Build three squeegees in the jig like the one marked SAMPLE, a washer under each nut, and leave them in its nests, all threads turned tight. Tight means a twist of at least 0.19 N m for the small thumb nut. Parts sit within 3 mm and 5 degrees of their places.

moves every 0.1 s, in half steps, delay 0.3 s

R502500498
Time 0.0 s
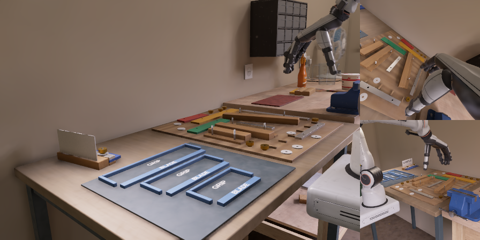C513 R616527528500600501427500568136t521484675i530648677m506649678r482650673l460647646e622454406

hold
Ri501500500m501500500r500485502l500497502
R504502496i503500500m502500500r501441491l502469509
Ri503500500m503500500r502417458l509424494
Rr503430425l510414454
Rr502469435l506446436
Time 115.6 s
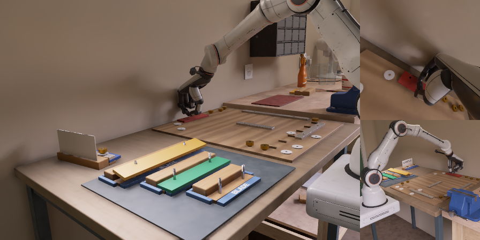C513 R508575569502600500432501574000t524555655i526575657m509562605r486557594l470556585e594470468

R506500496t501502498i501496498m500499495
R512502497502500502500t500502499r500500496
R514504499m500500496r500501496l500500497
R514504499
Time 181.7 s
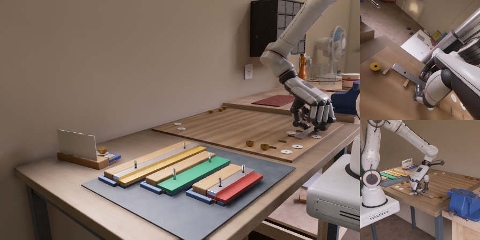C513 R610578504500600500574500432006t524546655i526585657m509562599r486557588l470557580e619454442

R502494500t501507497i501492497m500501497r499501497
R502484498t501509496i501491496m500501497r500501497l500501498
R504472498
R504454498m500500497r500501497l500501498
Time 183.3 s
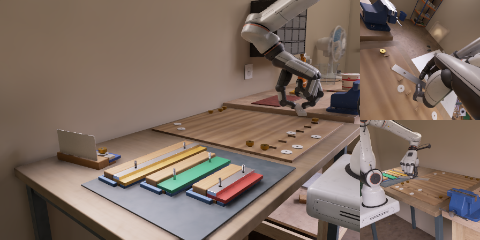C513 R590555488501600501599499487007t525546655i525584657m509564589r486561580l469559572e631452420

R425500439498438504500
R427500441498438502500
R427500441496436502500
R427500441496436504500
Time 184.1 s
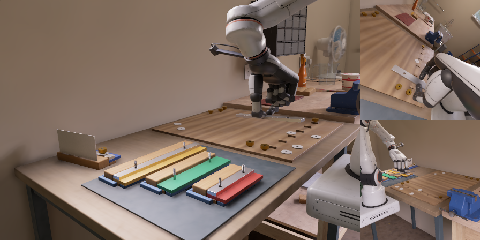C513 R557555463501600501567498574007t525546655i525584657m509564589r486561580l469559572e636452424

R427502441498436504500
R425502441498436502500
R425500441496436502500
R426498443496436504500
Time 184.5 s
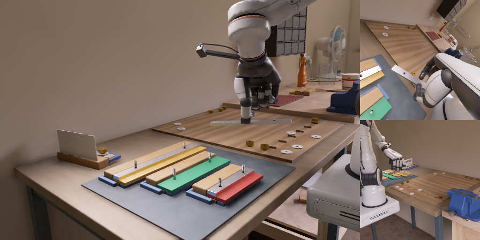C513 R540555450501600501525499597007t525546655i525584657m509564589r486561580l469559572e635452426

R426500443498436504500
R428500443498436504500
R426500443496436504500
R430504445496440504500
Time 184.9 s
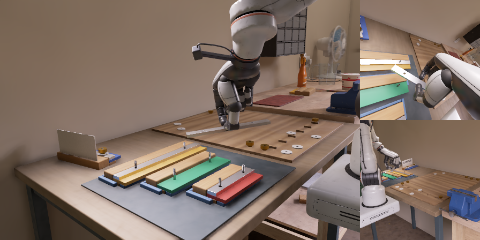C513 R524555438501600501478499597007t525546655i525584657m509564589r486561580l469559572e632452426

R436510451498446504500
R452524462498458504500
R467534475496470504500
R485540487496484504500
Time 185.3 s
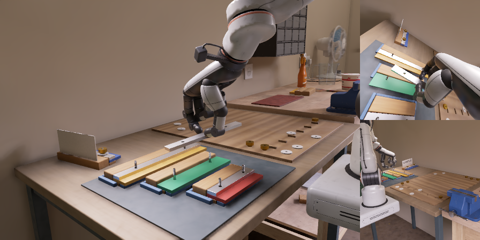C513 R508557426502600501437500578007t525546655i525584657m509564589r486561580l469559572e627452425

R496536498
R502528500
R502516500500500502500
R502506500500500502500
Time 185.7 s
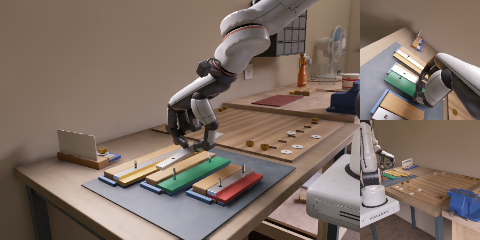C513 R503564422501600500427500568007t525546655i525584657m509564589r486561580l469559572e623452423

hold
hold
hold
Rt500509496
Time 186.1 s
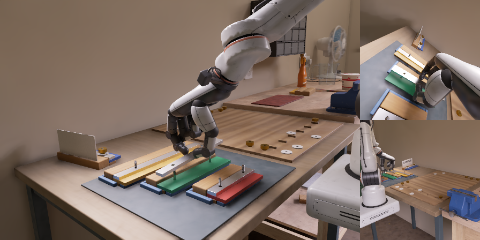C513 R503566422500600500427500568007t525546655i525584657m509564589r486561580l469559572e622452423

hold
hold
hold
hold
R504500498498500502500
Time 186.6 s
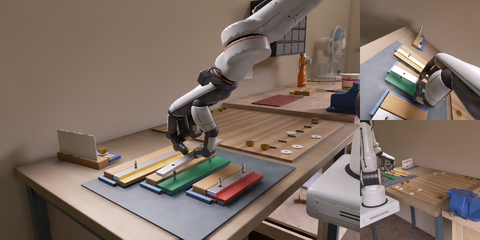C513 R503566422500600500427500568007t524546655i525584657m509564589r486561580l469559572e622452423

R506500498496500504500
R508502498494500506500
R506504498496500506500
R504504498498500504500
R504506498
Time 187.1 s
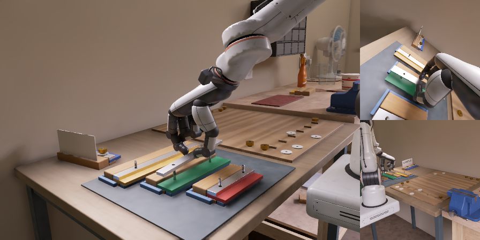C513 R503566422498600498427500568007t524546655i525584657m509564589r486561580l469559572e624452424

R504508500
R504510500
R504510498
R504508498
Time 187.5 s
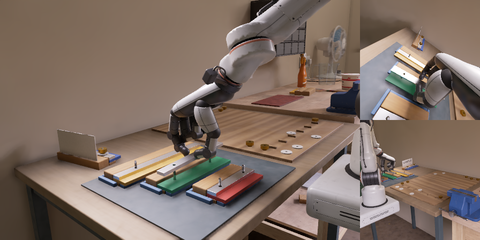C513 R503567422496600496427500568007t524546655i525584657m509564589r486561580l469559572e624452424

R504506498
R504504498
hold
hold
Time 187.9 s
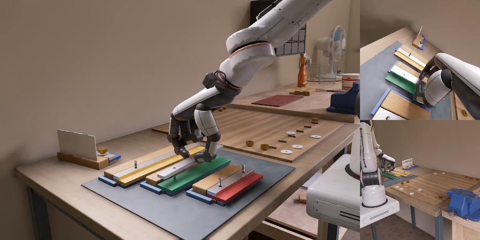C513 R503569422496600496427500568007t524546655i525584657m509564589r486561580l469559572e624452424

R502508498
R502516498t500507497i501493496
R504520498t500502499i500498499
R504518498500502500500t500499500i500501500
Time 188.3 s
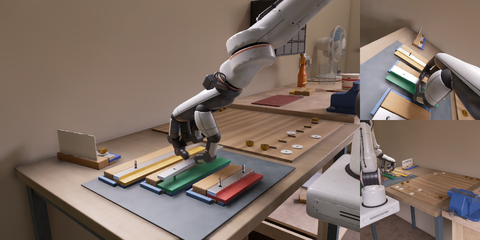C513 R503570422496600496427500568007t524546655i525584657m509564589r486561580l469559572e623452424

Rt500498500i500502500
R504504498t500497500i500503500
Rt500495500i499507500m500498506r500497504l501498504
Rt500497500m500497510r500496505l500498504
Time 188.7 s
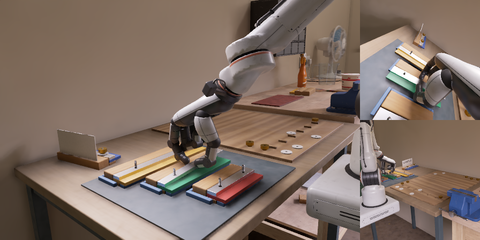C513 R503573422496600496427500569007t524546655i525584657m509564589r486561580l469559572e621452423

Rm500497511r500497509l501497508
R504500498m500500509r500499505
R504492498m500501506r500500504l500500505
R502480498r500500503l500500502
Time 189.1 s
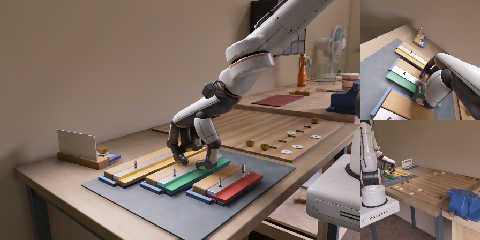C513 R503573422496600496427500569014t524541655i524591657m509562597r486558584l469557576e621452423

R502460498502500498500m499500502l500500503
R502442498502500496500r500500503
R502426500502500496500m500500501r500500503l501500502
R502424506504500496500t500498500i500502500
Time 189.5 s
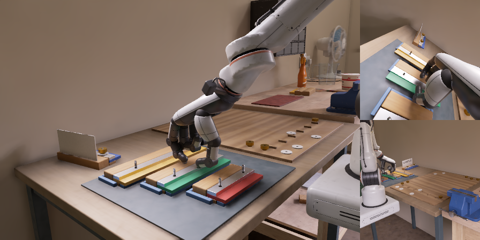C513 R503570422496600496427500569014t524541655i524592657m509562604r486557590l469556582e623452424

R501434528504502496500
R498452552502504496500t500498500
R496472584500508496500
R497488608500510498500
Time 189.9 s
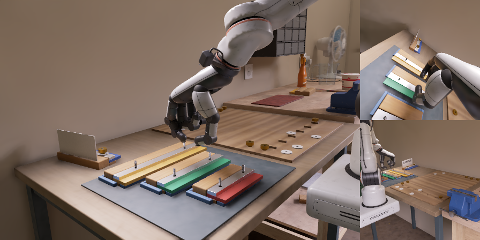C513 R503555424498600499428499569016t524540655i524593657m509562605r486557593l470556584e629452425

R497496620502512500500
R497498624502512502500
R496500628502512502500
R496502628504514502500
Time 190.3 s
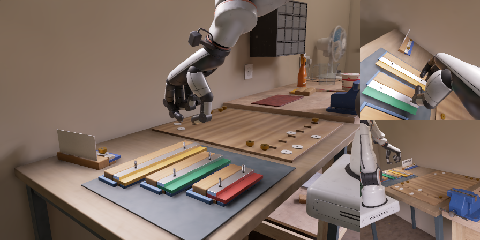C513 R502549443501600498432502573017t524539655i524594657m509562605r486557594l470556584e629452425

R496502628504514502500
R496502630504512500500
R496500628504512500500
R496500628504514502500
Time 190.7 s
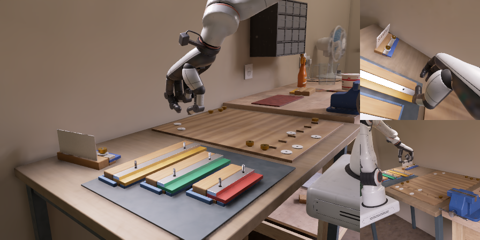C513 R500549471501600498439502579017t524539655i524594657m509562605r486557594l470556584e623452425

R496502628504514502500
R497504626504512502500
R497510616504512502500
R498520596504510502500
